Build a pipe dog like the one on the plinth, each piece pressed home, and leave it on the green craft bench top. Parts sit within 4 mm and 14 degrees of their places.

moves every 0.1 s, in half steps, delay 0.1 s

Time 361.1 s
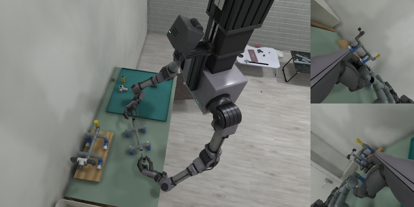C555 R465827453528500404404499472055t515512625i524582625m505582625r489540566l473538560e531772512 L489827372472500596596500528020t515473624i522438625m505437625r488457556l472459551e584779357

R506500481m500495500 L496500507
R509500473501498498500t500504500i500495500m500495500 L496500511499502502500
R508500467t500504500i500495500m500495500 L496500513497502501500
R510500463t500504500i500495500m500495500 L494498513
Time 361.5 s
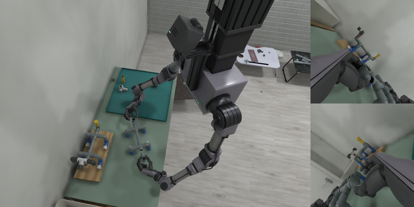C555 R467827450528500404404500472045t515516625i523577625m505577625r489540566l473538560e533773511 L489827373473500596596501527020t515473624i522438625m505437625r488457556l472459551e583779358

R510500461t500504500i500495500m500495500 L497500510
R512500464t500504500i500495500m500495500 L500500506499500502500
R509500473t500505500i500495500m500495500
R506500481t500505500i500495500m500495500
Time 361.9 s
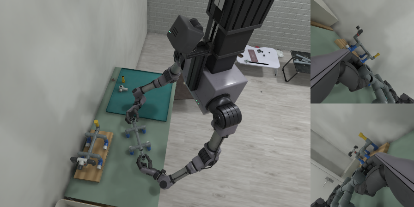C555 R469827441529500404404500471034t515521625i523570625m505570625r489540566l473538560e536775507 L488827376473501596596502527020t515473624i522438625m505437625r488457556l472459551e583779359

R501500490t500505500i500495500m500495500
R501500496t500505500i500495500m500495500
Rt500505500i500495500m500495500
Rt500501500i500495500m500500499
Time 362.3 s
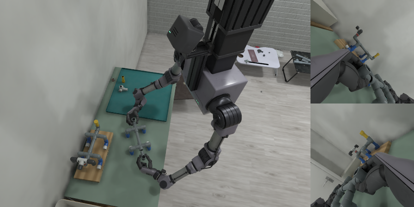C555 R469827439529500404404500471024t515526625i522565625m505565626r489540566l473538560e537775506 L488827376473501596596502527020t515473624i522438625m505437625r488457556l472459551e583779359

Rt500508498i500497499m500496498l500500499 L500500500
Rt501516495i500495498m500493497r500500497l500500497
Ri500495498
Ri500494498r500500497
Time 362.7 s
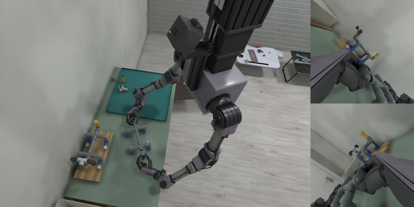C555 R470827439529500404404500471021t515528624i522564625m505564625r489540563l473538557e537775506 L488827376473501596596502527020t515473624i522438625m505437625r488457556l472459551e583779359

R498500499i499493498m500492497r500500497l500500498
Rl500500498
Rr500500497l500500498
Rt501515496r500501497l500500498
hold
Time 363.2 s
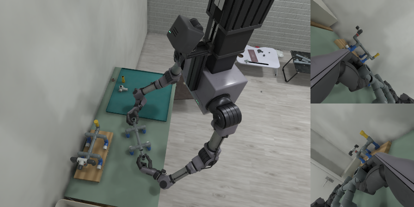C555 R469827439529500404404500471021t515528624i522563625m505564625r489540560l473538555e537775506 L488827376473501596596502527020t515473624i522438625m505437625r488457556l472459551e583779359

Rr500501497l500501498
L499500502
L498500506501502496500
Rt502515496r500501499l500501498 L496500511502502494500
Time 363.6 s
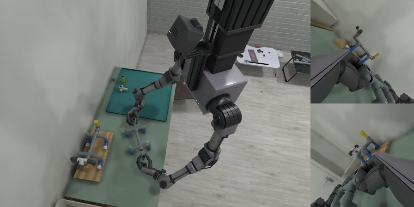C555 R469827439529500404404500471021t515528624i522563625m505564625r488542557l473539553e537775506 L488827376473501596596502527020t515473624i522438625m505437625r488457556l472459551e583779360

L494500519504500495500
L492500525504500495500
L493500523
L495500515
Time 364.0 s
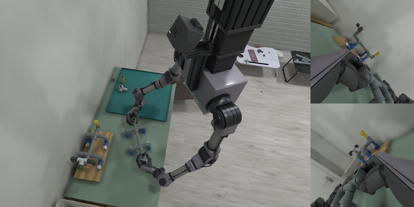C555 R469827439529500404404500471021t515528624i522563625m505564625r488543556l472540551e537775506 L487827380474500596596498526020t515473624i522438625m505437625r488457556l472459551e583779362

L498500508
hold
hold
R501500496t502519495i499491498m500491497 L499500504t503476492i499510497m500513494
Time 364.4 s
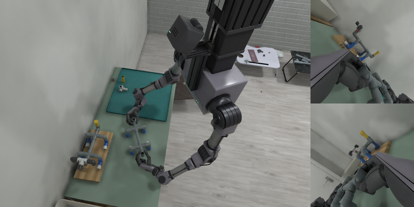C555 R469827439529500404404500471021t515528624i522563625m505563625r488543556l472540551e537775506 L486827382474500596596497526020t515473624i522438625m505438625r488457556l472459551e583780364

R502500494t503529489i499486495m500486494r500500501l500500501 L498500508t505462483i499517494m500520490r500500501l500501501
R503500490t504537484i499482493m500482492 L497500510t506455477i498521491m500524487
R504500489t505541480i498479491m500480490 L496500511t506454476i498523491m500525487
Rt506545476i498478490m500478489r500500499l500501499
Rt507546475i498477490m500477488 L496498511m500526486r500500499l500499499
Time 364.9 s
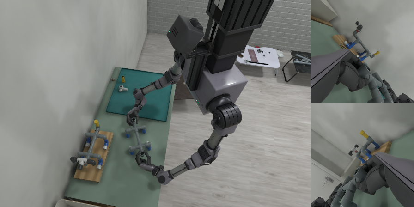C555 R470827439529501404404500471019t515529624i522563625m505563625r488543557l472540552e537775506 L486827382474500596596497526019t515471624i522438625m505437625r488457557l472460552e583780364

hold
Ri498476490
hold
R504500487 L495500515
R505500485 L496500518
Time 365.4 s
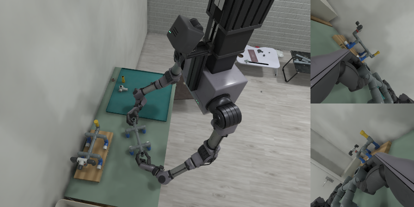C555 R470827439529501404404500471019t515529624i522563625m505563625r488543556l472541551e537775506 L486827382474500596596497526019t514472624i522438625m505437625r488457556l472459551e583780364

R505500478 L495498523t507455475i498523489m500525487
R507500473 L493498527
R509500471 L493498529
R509500471 L492498531
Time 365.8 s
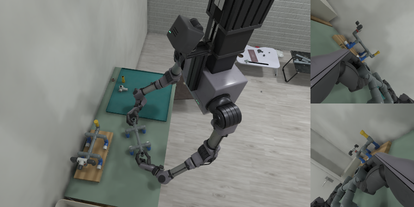C555 R470827438528501404404500472018t515529624i522563625m505563624r488543556l472541551e538775506 L485827382473501596596497527018t514472623i522439624m505438625r488457556l472459551e583780365

R509500471
hold
R509500471
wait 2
R508500475 L494498525
R506500481 L496498520
R504500489 L498500512
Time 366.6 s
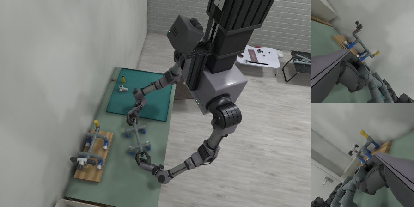C555 R470827438528501404404500472018t515529624i522562625m505562624r488543556l472541551e538775506 L485827382473501596596497527018t514472623i522439624m505439624r488457556l472459551e583780365

R501500496 L501500504
R502500501 L502498501
R501500503 L503500497
R499500502
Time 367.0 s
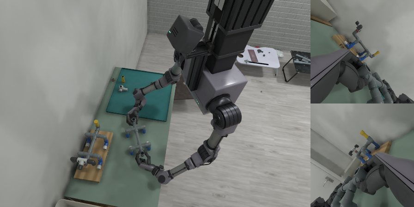C555 R470827438529500404404500471019t514529624i522563625m505563624r488543556l472541551e537775506 L486827382474500596596497526019t514472624i522439624m505438625r488457556l472459551e583780364

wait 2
Rt505537483i499482493m500482491 Lt505463484i499517494m500519491
Rt501513496i499494498m500493497 L500500500t501487497i500506499m500507498
Rt500499500i500501500m500500501 Lt500501500i500499500m500500501
R500500500m500501500 Lm500499500
Ri500501500m500501500 Lt500500499
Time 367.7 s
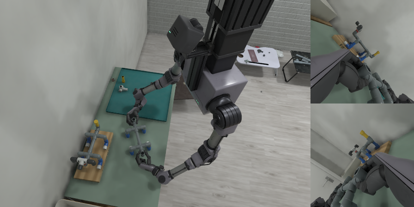C555 R469827439529500404404500471021t514527624i522563625m505563625r488543556l472541551e537775506 L486827382473500596596497527021t514474624i522438625m505438626r488457556l472459551e583780364

Rt500501500i500501500m500501500 L500500500i500499499m500499499
R499500504t500499500i500503500m500503500 L501500496t500502500i500497500m500497500
R497500510t500494500i501507500m500507500r500499503l500499502 L503500490t500505500i501492500m500492499r500501503l500501502
R492500525t501491499i501511500m500511499r500498506l500499504 L506500475t501508500i501488501m500488499r500502506l501502505
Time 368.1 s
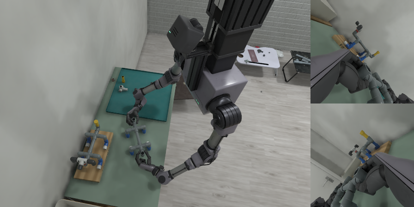C555 R469827439529500404404500471028t514525624i522567625m505568625r488542556l472540551e537775507 L486827381474500596596497526028t514477624i522434624m505434625r488458556l472460551e583780364

R489502541t501490500i501512500m500512500r500497507l500499505 L509500459t501508501i501487501m500488500r500502508l501503505
R486500550t501491500i501511500m500511500r500499506l500499505 L513500447t501508501i501487501m500489501l501502506
R486500550t500493500r500500504l500499504 L515500448t500506501r500500504
R487500540t500496500r500500503l500499503 L513500460i500496500m500496500r500500503l500500503
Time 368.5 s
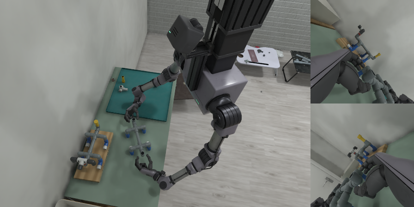C555 R467827448529501404404500471051t515514624i523580625m505580625r489540563l473539556e534773510 L488827372474500596596497526050t515486625i524420625m505421625r489460564l473463557e583779358

R491500527r500500502l500499502 L506500475
R496498513 L502500488i500501500
Rl500499501
R502500501
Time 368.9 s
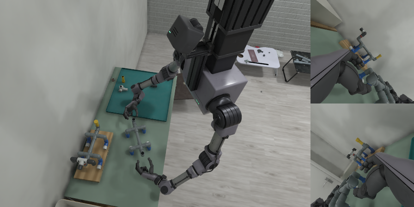C555 R465827453529500404404500471055t515511624i524582625m505582625r489540566l473538559e531772512 L489827368474500596596497526055t515489625i524418625m505418625r489460566l473462559e583778354

hold
L500500500
Rt500498501i500503501m500495499
Rt500491501i501511502m500480489
Rt500482500i502518500m500466471
Rt500480498i502518498m500468455
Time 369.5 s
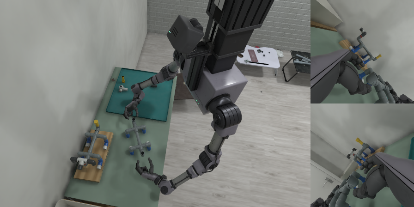C555 R465827453529500404404500471058t515506625i524589627m505569619r489540566l473537559e531772512 L490827368474500596596497526055t515489625i524418625m505418625r489460566l473462559e583778354

Rt500485498i501512498m500482462
hold
Rm500499492
hold
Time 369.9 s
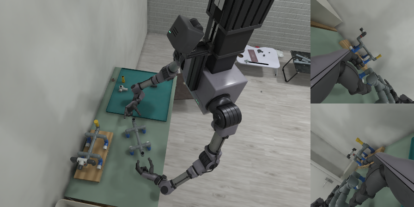C555 R465827453529500404404500471071t515488623i526605625m505544577r489540566l473537559e531772512 L490827368474500596596497526055t515489625i524418625m505418625r489460566l473462559e583778354

Rt500501500i500499500
R499502502503496497500t500504501i499495501 L500498500497502501500
R501502504504490493500t500508501i499492501 L499496502493506502500
R499500508511484487500t500510501i499490501 L497492503486510504500
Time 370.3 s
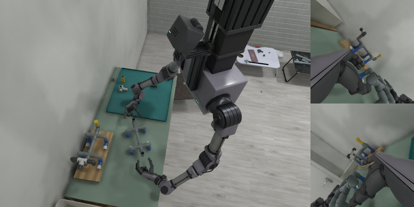C555 R466827453531501405405502469067t515490624i526601625m505543574r489540566l473537559e530772512 L490827368475501597597498525055t515489625i524418625m505418625r489460566l473462559e583778354

R497502516519478479500t500511500i499490500 L496490505482512505500
R491506527528474471500t500511500i499490500 L496488507477516505500
R487508536536474467500t500511500i499490500 L494486504471520505500
R477506547545478464500t500514500i499489500m500500499r500500499l500500499 L492482499466520508500
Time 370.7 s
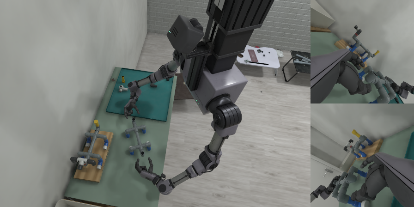C555 R466828457545507411412520458049t515502624i524590626m505543574r489540566l473537559e528770515 L490826369483512598599503517055t515489625i524418625m505418625r489460566l473462559e583778354

R470504555550486463500t500502500i500501500m500501500r500500501l500500501 L493482496466518508500
R460502565555496467500t500501500i500501500m500500501l500500501 L496484492467516506500
R452498571558504470500i500501500m500500501r500500501l500500501 L494482487464516507500
R447490573558512476500 L491480482462514507500
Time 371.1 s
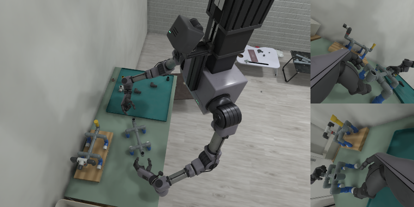C555 R460830469558524422427557463039t515510624i524585626m505544574r489540566l473537560e522767518 L489823368495536593599511501055t515489625i524419625m505418625r489460566l473462559e582778354

R442486576559518481500 L490476478460512506500
R442484578557526485500 L491476474463510505500
R442484576556532489500 L492474472463510505500
R450490572554538494500 L493472470461508504500
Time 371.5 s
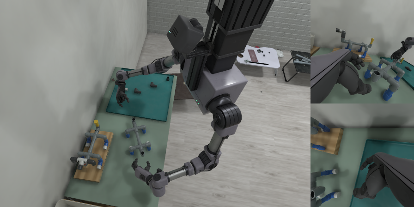C555 R446828488552550431435576507038t515510624i524583626m505543575r489540567l473537560e517762522 L487818362501564577598514487055t515489625i524419625m505418625r489460566l473462559e581778354

R458502566551542497500 L492470472460504502500
R470514560548544501500 L496466472460502500500
R479522554546544506500 L496462472460500500500
R484522550544544512500 L500460468462496500500
